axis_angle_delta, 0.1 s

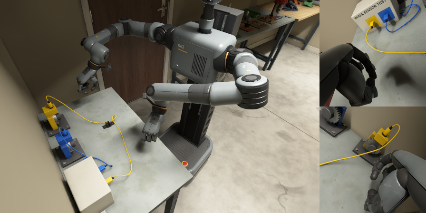R 516 -359 115, 0 -1 -100, 97 -23 0, 9, tips 17 29 108, 26 64 109, 6 44 75, -13 41 67. L 494 62 69, 1 1 -100, -95 -33 -1, 0, tips 16 -40 107, 24 -51 108, 6 -44 69, -13 -41 61. Base. Camera 881 416 769, -57 -45 -69, -65 75 5

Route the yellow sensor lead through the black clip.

right position: 0.0 0.0 0.0; thumb: 0.0 -0.1 0.0; index: 0.0 0.0 0.0; middle: 0.0 0.0 0.0; ring: 0.0 -0.1 0.0
left position: 1.4 -3.3 -0.2; rotation: 0.00 0.00 -1.00 5.0; thumb: 0.1 0.4 0.1; index: 0.1 -0.7 0.1; middle: 0.0 0.0 0.6; ring: 0.0 0.1 0.5
base: 0.0 0.0 0.0
